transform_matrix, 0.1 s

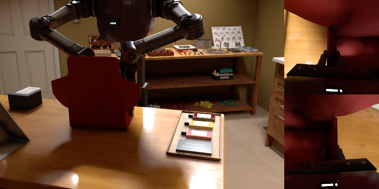R 481 -124 938, 45 -19 -87, 11 -96 26, 27. L 470 114 959, 39 6 -92, -3 -100 -8, 28. Base. Camera 1645 437 1445, -93 -20 -31, -21 98 0
right matrix: 0.887 0.110 0.448 0.481 0.213 -0.959 -0.186 -0.124 0.409 0.261 -0.874 0.938; gripper: 0.027
left matrix: 0.922 -0.030 0.387 0.470 -0.058 -0.996 0.062 0.114 0.383 -0.079 -0.920 0.959; gripper: 0.028
base: 0.000 0.000 0.000

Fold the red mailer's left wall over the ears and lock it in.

right matrix: 0.880 0.103 0.464 0.484 0.215 -0.957 -0.195 -0.127 0.424 0.271 -0.864 0.928; gripper: 0.026
left matrix: 0.906 -0.027 0.423 0.471 -0.108 -0.980 0.168 0.126 0.410 -0.198 -0.890 0.950
